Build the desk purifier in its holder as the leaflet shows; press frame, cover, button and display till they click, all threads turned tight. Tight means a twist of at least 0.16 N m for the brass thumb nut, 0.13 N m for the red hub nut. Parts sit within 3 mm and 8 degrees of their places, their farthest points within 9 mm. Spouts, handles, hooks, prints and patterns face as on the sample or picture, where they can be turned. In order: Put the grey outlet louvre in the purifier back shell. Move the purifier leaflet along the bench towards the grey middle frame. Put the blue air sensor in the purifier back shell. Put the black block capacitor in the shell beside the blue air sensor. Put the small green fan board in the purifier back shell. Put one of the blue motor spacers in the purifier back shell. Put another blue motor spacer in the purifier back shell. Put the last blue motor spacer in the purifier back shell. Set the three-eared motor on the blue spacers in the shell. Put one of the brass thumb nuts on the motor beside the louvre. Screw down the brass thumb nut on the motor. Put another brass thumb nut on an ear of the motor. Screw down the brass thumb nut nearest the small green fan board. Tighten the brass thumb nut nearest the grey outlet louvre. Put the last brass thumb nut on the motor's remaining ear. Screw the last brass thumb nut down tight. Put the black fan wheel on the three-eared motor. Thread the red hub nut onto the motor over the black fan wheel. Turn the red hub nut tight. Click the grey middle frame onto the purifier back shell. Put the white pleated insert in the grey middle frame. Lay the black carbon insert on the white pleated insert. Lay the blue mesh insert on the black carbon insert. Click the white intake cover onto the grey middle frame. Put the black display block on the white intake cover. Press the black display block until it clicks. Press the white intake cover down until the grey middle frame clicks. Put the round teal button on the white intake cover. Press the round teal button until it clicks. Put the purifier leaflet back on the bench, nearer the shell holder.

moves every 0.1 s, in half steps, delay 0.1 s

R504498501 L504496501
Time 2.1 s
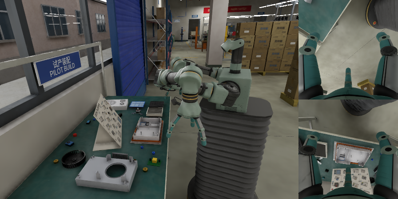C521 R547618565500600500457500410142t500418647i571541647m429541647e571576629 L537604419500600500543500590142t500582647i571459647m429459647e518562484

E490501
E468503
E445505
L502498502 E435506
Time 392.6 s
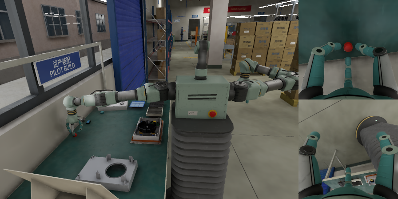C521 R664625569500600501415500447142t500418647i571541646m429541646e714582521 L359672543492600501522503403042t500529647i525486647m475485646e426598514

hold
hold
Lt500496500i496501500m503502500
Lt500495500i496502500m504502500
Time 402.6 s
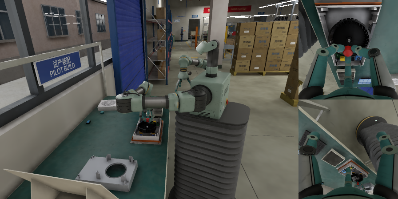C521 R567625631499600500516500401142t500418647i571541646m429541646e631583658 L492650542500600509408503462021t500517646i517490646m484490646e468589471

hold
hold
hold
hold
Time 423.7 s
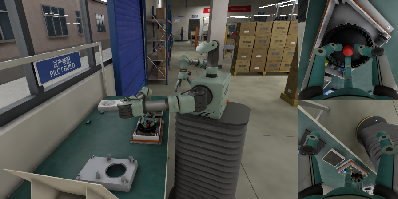C521 R568625631499600500516500401142t500418647i571541646m429541646e631582658 L491661542500600500453500412035t500525646i522487646m478487646e468600475

L501498497501434502500
hold
Lt500498500i498501500m502501500
Lt500495500i496502500m504503500
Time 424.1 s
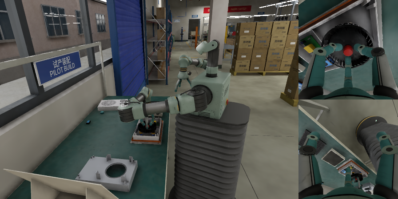C521 R568625631499600500516500401142t500418647i571541646m429541646e631582658 L491661542499600500501500400035t500525646i522487646m478487646e469604475

hold
Lt500495500i496503500m504503500
Lt500495500i496503500m504502500
Lt500495500i496503500m504502500
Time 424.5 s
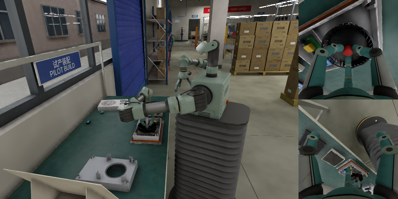C521 R568625631499600500516500401142t500418647i571541646m429541646e631582658 L491661542500600500501500400026t500520647i518489647m482490646e469604475

Lt500497499i496502499m504502499
Lt500488494i484509491m515509491
Lt500479488i474515482m526515482
Lt500475485i470518477m530517477
Lt500477486m529517478
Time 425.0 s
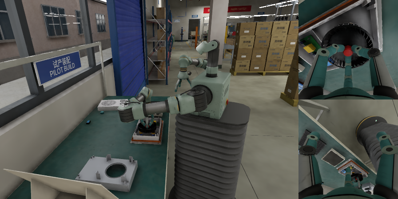C521 R568625631499600500516500401142t500418647i571541646m429541646e631582658 L491661542500600500501500400020t500517646i516491646m484491646e469604475

Li471516479
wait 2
L502494499500546500500
L502494499500592500500
L501496497500632500500
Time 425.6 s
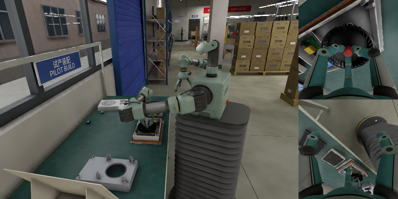C521 R567625631499600500516500401142t500418647i571541646m429541646e631582658 L491662542500600500490500400019t500517646i515491646m484491646e469604475

L502494499500644500500t500483491i477512486m523514485
L501494497500648500500t500482490i477513485m524514484
L502494499500648500500t500480488i474515482m527515481
L501496497500648500500t500477487i472516480m530516479
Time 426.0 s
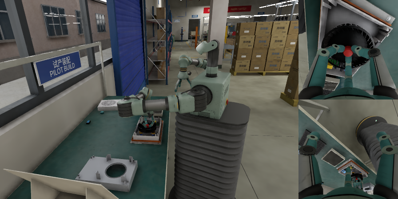C521 R567625631499600500516500401142t500418647i571541646m429541646e631582658 L491662542500600500422500437019t500517646i515491646m484491646e468597476

L502494499500648500500e497454506
L502494496500648500500
L502494496500648500500
L502494496500648500500
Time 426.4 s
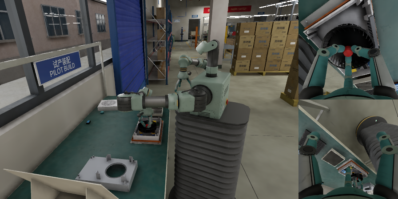C521 R567625631499600500516500401142t500418647i571541646m429541646e631582658 L491662542500600500401500515019t500517646i515491646m484491646e468590477

L502494496500648500500
L501494497500648500500
L501494497502648499500e504460511
L501494497502648499500
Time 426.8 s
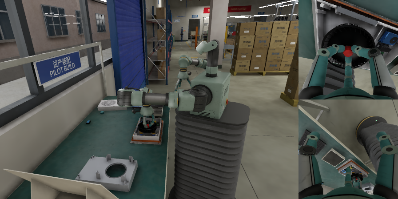C521 R568625631499600500516500401142t500418647i571541646m429541646e631582658 L491662542500600500445500583019t500517646i515491646m484491646e468584478

L501494497500648500500
L501494497501648502500
L501494497501648502500
L501494497500648500500
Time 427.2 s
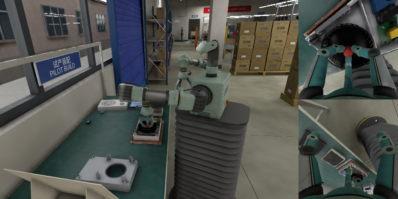C521 R568625631499600500516500401142t500418647i571541646m429541646e631582658 L491662542500600500525500597019t500517646i515491646m484491646e469578480

L501494497500648500500
L501494497500648500500
L501494497500648500500
L501494497500650500500e508466514
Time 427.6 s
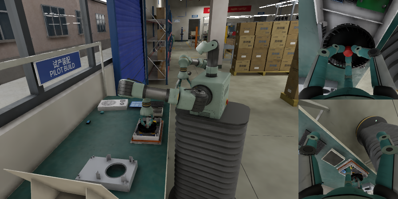C521 R568625631499600500516500401142t500418647i571541646m429541646e631582658 L491662542500600500588500547019t500517646i515491646m484491646e470573481

L501494497500650500500
L501494497501648502500
L501494497501648502500
L501494497500648500500
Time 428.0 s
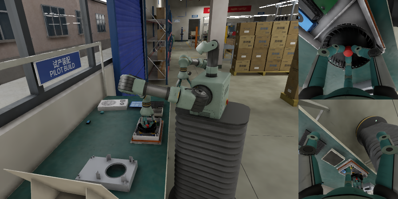C521 R568625631499600500516500401142t500418647i571541646m429541646e631582658 L491662542500600500594500466019t500517646i515491645m484492646e471568484

L499494498500648500500i474517481m531515478
L499494498500648500500
L499494498501642502500
L499494498501604502500i478522481m534511477
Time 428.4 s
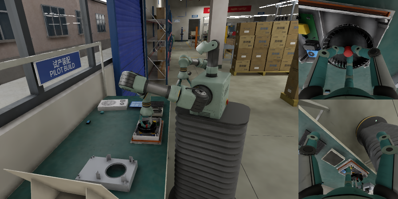C521 R568625631499600500516500401142t500418647i571541646m429541646e631582658 L492662542500600500539500408019t500517646i511487645m481496646e472564486

Lt499478487i482525482m536506477
L499498498500472500500t499478487i486528483m538502478
Lt499479488i488530484m539500478
Lt499479488i489531483m539499478
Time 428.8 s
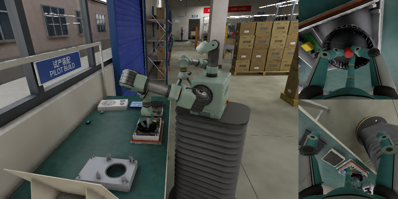C521 R568625631499600500516500401142t500418647i571541646m429541646e631582658 L492662541500600500510500400019t500516645i506484644m479501645e473563487

Lt499479488
Lt499478487i485531481m538500478
Lt499487493i488517490m523504488
Lt500499499i498502499m502500499
Lt500501500i501499500m499500500
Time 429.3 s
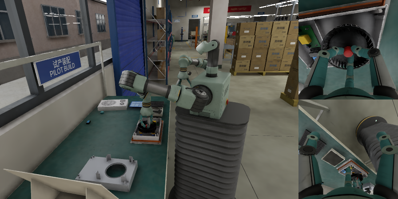C521 R568625631499600500516500401142t500418647i571541646m429541646e631582658 L492662542500600500527500404019t500517645i510486645m481498645e472564486

Lt500502500i502499500m498498500
Lt500502500i504499500m498497500
L501498497t500506500i509498500m496494500
Lt500508500i510500501m497492501
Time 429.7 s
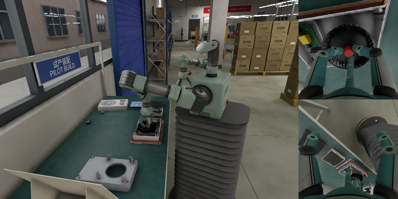C521 R568625631499600500516500401142t500418647i571541646m429541646e631582658 L491662542500600500526500403026t500521646i512484645m478497645e472564486

Lt500506500i509501501m499492501
Li505502501
Li503502501m501497501
Lm500498500
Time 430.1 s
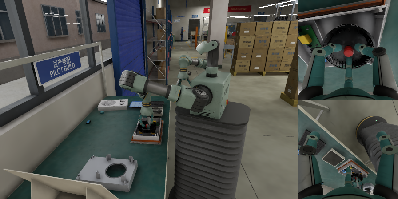C521 R568625631499600500516500401142t500418647i571541646m429541646e631582658 L491662542500600500526500403037t500527646i522485646m476489646e472564486

hold
Lt500500501m500499500
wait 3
L500478496
L497458490500498500500t500504500i504498500m497498500
L485438474500484500500t500512500i511494500m490494500
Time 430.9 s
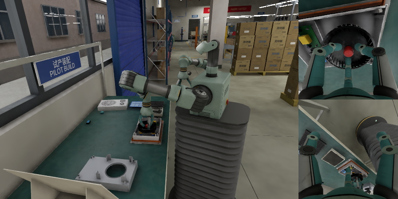C521 R568625631499600500516500401142t500418647i571541646m429541646e631582658 L492661542500600500526500403038t500527647i523486647m476486647e472563486

L472430451498468501500t500520500i518490500m483490500
L452426424495448503500t500524500i522488500m478487500
L437426402493434504500t500526500i523487500m476486500
L426436388491426505500t500526499i524486499m476486499e514484376
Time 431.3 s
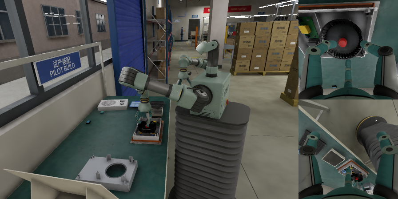C521 R568625631499600500516500401142t500418647i571541646m429541646e631582658 L488651536499600499540499408075t500547647i539477647m461478647e474557477

L423450383490422503500t500526499i524486499m476486499e511510371
L421470379490422503500t500517500i517490499m483490499e510532377
L420484377491422501500e511542387
L417494377491422501500t500504500e515546397
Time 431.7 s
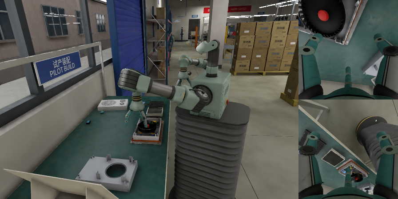C521 R568625631499600500516500401142t500418647i571541646m429541646e631582658 L475642517499600494574497433142t500579647i568461647m432460647e476556456

L417498377490422499500e516554403
L417500377490422499500t500501499e518550418
L416498375489422497500e518550427
L416500375489422497500e519538441
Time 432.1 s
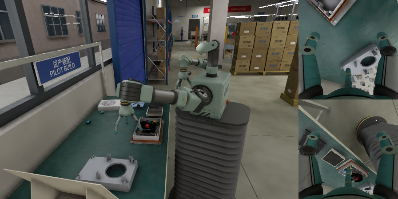C521 R567625631499600500516500401142t500418647i571541646m429541646e631582658 L461642497504599490596494472142t500583647i571459646m429459646e479564438

L418500374491422496500e516536452
L419502376491422496500e513532462
L417504377493422495500e507536473
L418512378492422493500
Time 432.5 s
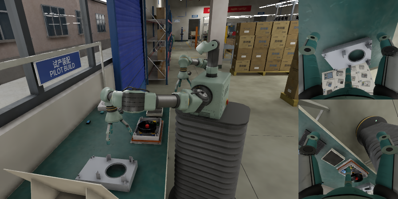C521 R567625631499600500516500401142t500418647i571541646m429541646e631582658 L449642480510599488599491511142t500582646i571459647m429459646e483571428

L418522378493422492500
L422532381493424492500
L427538390496428493500
L447542415497444495500
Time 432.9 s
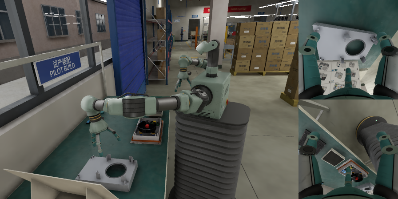C521 R567625631499600500516500401142t500418647i571541646m429541646e631582658 L436645460520598491584488553142t500582646i571459647m429459646e482576427

L465544444496462498500
L484542472
L496536489
L501522497
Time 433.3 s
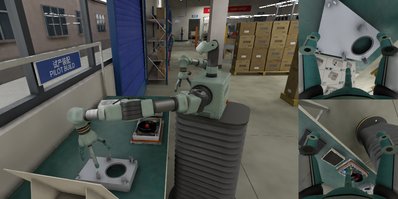C521 R567625631499600500516500401142t500418647i571541646m429541646e631582658 L427653446526596496563486576142t500582646i571459647m429459646e479581431

L503510501501500502500
hold
hold
hold
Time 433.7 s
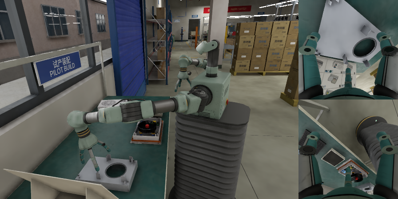C521 R567625631499600500516500401142t500418647i571541646m429541646e631582658 L427656446525597496562487577142t500582646i571459647m429459646e479583431

hold
hold
hold
L505496501
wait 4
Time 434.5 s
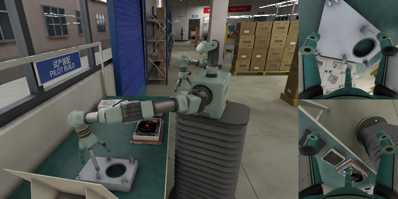C521 R567625631499600500516500401142t500418647i571541646m429541646e631582658 L427656446525597496563487577142t500582646i571459647m429459646e479583431

Lt500504498i504497498m496498498
Lt500514492i513493493m488493493
Lt500522486i520489487m480489487
Lt500522483i520489484m480488484
Li514492488m486492488
hold
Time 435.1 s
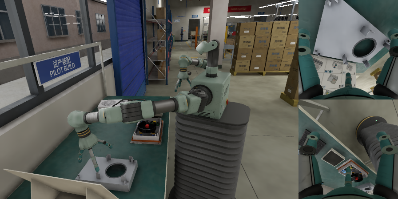C521 R567625631499600500516500401142t500418647i571541646m429541646e631582658 L427656446525597496563487577142t500599636i585451638m415451638e479583431

Li503498497
hold
L503500501t500496503i496502502m504503503
L500514500t500495504i495503503m505503503
L498532501t500495504i495503503m505503503
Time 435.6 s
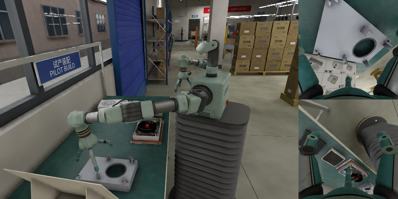C521 R567625631499600500516500401142t500418647i571541646m429541646e631582658 L427656446525597496563487577142t500608628i595446630m406446629e479583431

L498546501t500495505i495503503m505503503
L500548500t500500501i499501501m501501501
L501534502t500495503i493504505m507504505
L503518501t500498502i499500501m501500501
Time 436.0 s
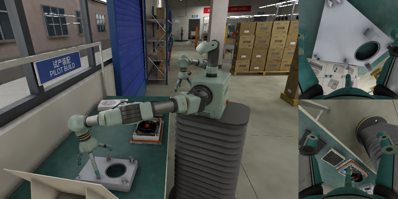C521 R567625631499600500516500401142t500418647i571541646m429541646e631582658 L426663446525597496563487577142t500602633i588450634m413450634e478586433

hold
Lt500497503i497502503m503502503
Lt500489508i489507509m511506509
Lt500486509i488507509m511507509
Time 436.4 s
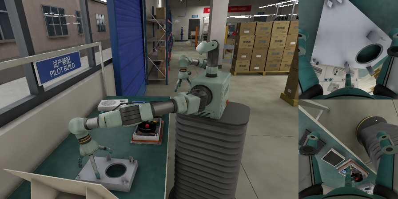C521 R567625631499600500516500401142t500418647i571541646m429541646e631582658 L426665446525597496563487577142t500600635i586450636m415451636e478588433

Lt500496502i496502502m504502502
Lt500495501i491505503m511506504
Lt500487504i482510506m522513508
Lt500482506i476514507m527516509
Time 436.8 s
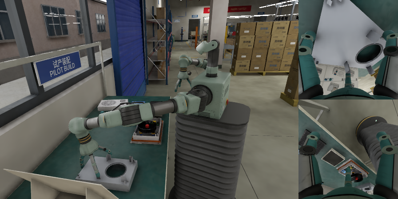C521 R567625631499600500516500401142t500418647i571541646m429541646e631582658 L427665446525597496563487577142t500592641i577456643m420453641e478588433

L503498498500500500500t500482507m525516509
L503498498
Lt500483506i477512507
hold
hold
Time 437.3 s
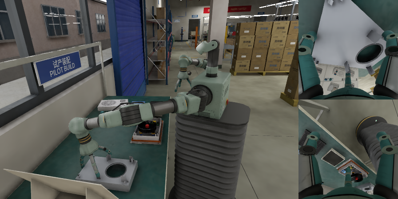C521 R567625631499600500516500401142t500418647i571541646m429541646e631582658 L426665446525597496563487577142t500591641i575458643m423454641e478588433

L505480504
L510462513500502500500m523517509
L526448541500514500500
L543446570500526500500
L561448601499538498500
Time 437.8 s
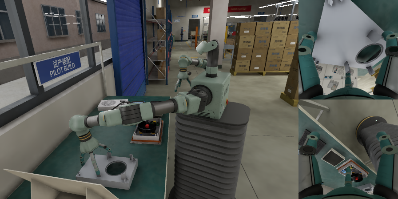C521 R567625631499600500516500401142t500418647i571541646m429541646e631582658 L427661448525597496564487576142t500590641i574458643m423454641e479585431

L570450621499544498500
L577452633499548498500
L579454637500550500500
L581456636502550499500
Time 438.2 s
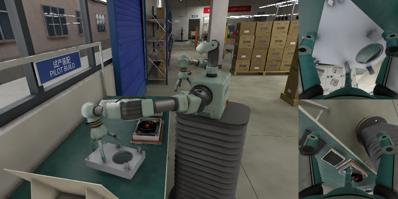C521 R567625631499600500516500401142t500418647i571541646m429541646e631582658 L437654466523597489580488559142t500590641i574458643m422455641e479579431

L580456634502550499500m523518508
L580456634501550497500
L580456634499548498500
L581460636499548498500
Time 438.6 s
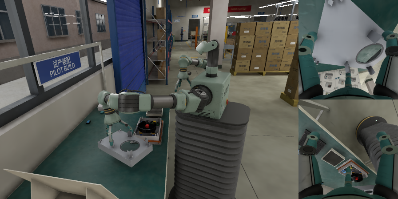C521 R567625631499600500516500401142t500418647i571541646m429541646e631582658 L448648485519597484592488538142t500591641i574458643m422455641e476574440

L581468636501548497500
L581478636501550497500
L582488638502550499500
L582492638500550500500
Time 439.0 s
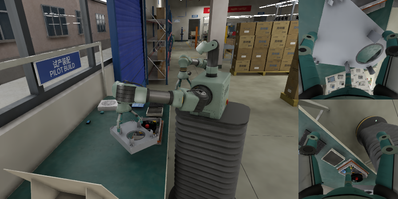C521 R567625631499600500516500401142t500418647i571541646m429541646e631582658 L462642510514597479599487507142t500591641i574458643m422455641e472569456

L582496638500548500500
L583496637500548500500m522518508
L583498637502548499500
L581496636502550499500
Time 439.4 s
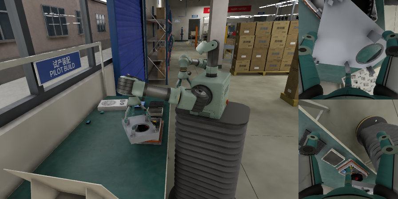C521 R567625631499600500516500401142t500418647i571541646m429541646e631582658 L475641533507597475597487480142t500591640i574458643m422455641e471567479

L580496634502550499500
L577498629502548499500
L571502616500544500500
L552512583500532500500
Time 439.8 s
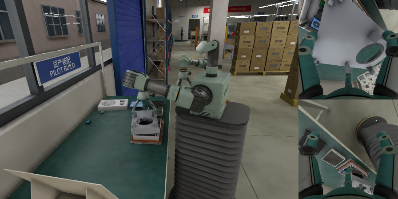C521 R568625631499600500516500401142t500418647i571541646m429541646e631582658 L488641556501597475588487454142t500591640i574458644m422456641e476566503

L532522548
L513528518
L505528504502502499500t500481506i479513506
L501518497
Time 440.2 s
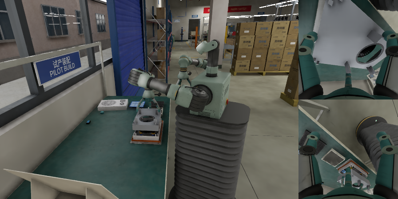C521 R568625632499600500516500401142t500418647i571541646m429541646e631582658 L494644567497597474580487442142t500591640i574458644m422456641e481568516

hold
L501500497
hold
L501496497498500501500t499481507m522519508
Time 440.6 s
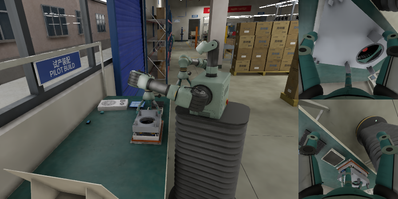C521 R567625631499600500516500401142t500418647i571541646m429541646e631582658 L495647567498597475580487441142t500591640i574458644m422456641e480570516

hold
hold
hold
hold
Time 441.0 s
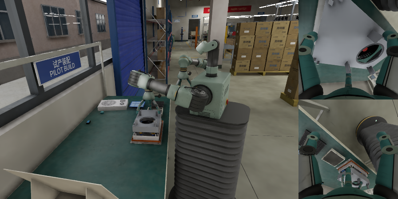C521 R568625631499600500516500401142t500418647i571541646m429541646e631582658 L494647567497597475580487441142t500592640i573458644m422456641e480570516

hold
L500498496t499480507i480512506m522518508
hold
L499498494
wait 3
